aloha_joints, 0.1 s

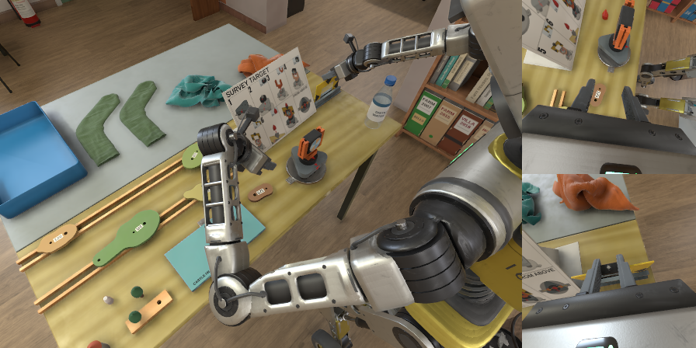R joints 92 43 -120 73 -117 25 50, 663 -306 104, 70 6 -71, 9 -100 0, 27. L joints 38 46 -25 104 -91 92 -46, 440 181 185, 5 -61 -79, -100 -9 0, 48. Torso joints 376. Base. Camera 70 479 774, 46 -36 -81, -61 -79 0
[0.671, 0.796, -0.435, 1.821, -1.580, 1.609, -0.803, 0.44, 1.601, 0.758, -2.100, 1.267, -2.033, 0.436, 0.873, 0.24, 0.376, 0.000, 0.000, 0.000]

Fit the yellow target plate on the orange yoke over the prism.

[0.671, 0.796, -0.434, 1.821, -1.580, 1.609, -0.803, 0.44, 1.607, 0.760, -2.099, 1.271, -2.028, 0.441, 0.867, 0.00, 0.376, 0.000, 0.000, 0.000]
